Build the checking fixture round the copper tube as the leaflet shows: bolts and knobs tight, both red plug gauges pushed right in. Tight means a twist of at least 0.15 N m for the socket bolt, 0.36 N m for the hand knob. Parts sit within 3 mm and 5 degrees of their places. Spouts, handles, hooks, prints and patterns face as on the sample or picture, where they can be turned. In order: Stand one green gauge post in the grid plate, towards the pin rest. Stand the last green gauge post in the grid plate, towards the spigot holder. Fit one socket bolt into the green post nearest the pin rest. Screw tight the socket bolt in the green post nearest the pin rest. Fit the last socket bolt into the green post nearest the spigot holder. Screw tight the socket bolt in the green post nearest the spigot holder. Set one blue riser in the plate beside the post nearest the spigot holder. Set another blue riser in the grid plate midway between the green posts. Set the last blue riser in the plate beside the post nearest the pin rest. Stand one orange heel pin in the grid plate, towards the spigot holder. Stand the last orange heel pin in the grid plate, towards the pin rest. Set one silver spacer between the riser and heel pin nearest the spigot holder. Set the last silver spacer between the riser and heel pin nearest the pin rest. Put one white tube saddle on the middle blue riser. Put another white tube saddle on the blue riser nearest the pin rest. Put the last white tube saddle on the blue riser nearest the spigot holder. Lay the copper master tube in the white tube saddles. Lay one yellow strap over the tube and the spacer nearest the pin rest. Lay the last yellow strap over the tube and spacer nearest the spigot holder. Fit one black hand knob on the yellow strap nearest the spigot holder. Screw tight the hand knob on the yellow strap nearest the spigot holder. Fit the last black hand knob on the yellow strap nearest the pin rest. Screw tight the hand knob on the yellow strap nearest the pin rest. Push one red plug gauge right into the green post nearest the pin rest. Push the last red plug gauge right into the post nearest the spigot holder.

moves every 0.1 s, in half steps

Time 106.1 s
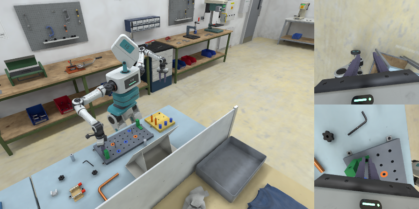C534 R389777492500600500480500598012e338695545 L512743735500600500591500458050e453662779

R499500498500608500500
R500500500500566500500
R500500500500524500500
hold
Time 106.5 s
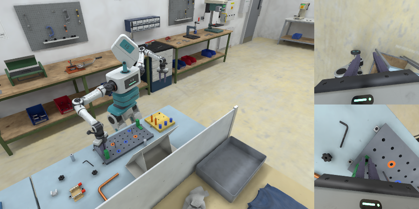C534 R389777492500600500531500595012e338695545 L512743735500600500591500458050e453662779

hold
R500500500500498500510
R500500500500498500508
hold
hold
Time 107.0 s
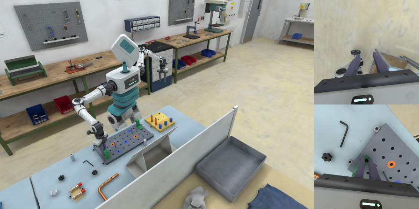C534 R389777492500600500531500595022e338695545 L512743735500600500591500458050e453662779

R500500500500492500500
R500500500500452500500
R500500500500410500500
R500500500500390500500
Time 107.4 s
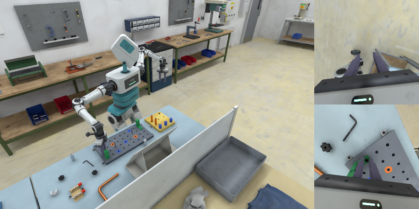C534 R389777492500600500496500600020e338694545 L512743735500600500591500458050e453662779

R500500500500384500500
R500500500500384500500
R500500500500386500500
R500500500500386500500
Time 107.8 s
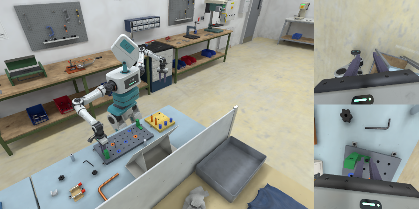C534 R389777492500600500428500570020e338694545 L512743735500600500591500458050e453662779

R500500500500384500500
R500500500500384500500
R500500500500386500500
R500500500500386500500
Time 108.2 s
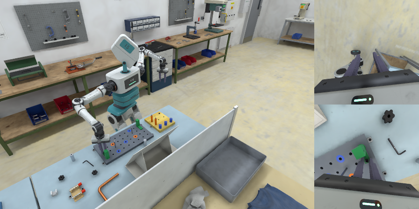C534 R389777492500600500402500479020e338694545 L512743735500600500591500458050e453662779

R500500500500384500500
R500500500500384500500
R500500500500386500500
R500500500500386500500
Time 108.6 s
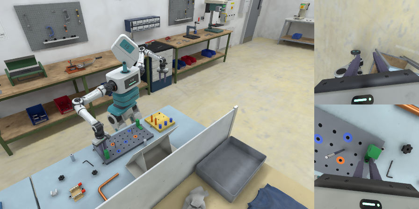C534 R389777492500600500453500412020e338694545 L512743735500600500591500458050e453662779

R500500500500384500500
R500500500500384500500
R500500500500386500500
R500500500500386500500
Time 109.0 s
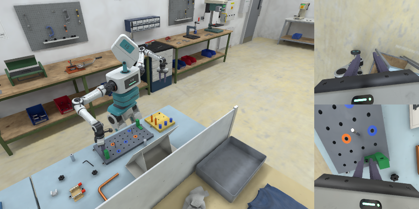C534 R389777492500600499538499407020e337694546 L512743735500600500591500458050e453662779

R500500500500384500500
R500500500501384502500
R500500500501386502500
R500502500500386500500
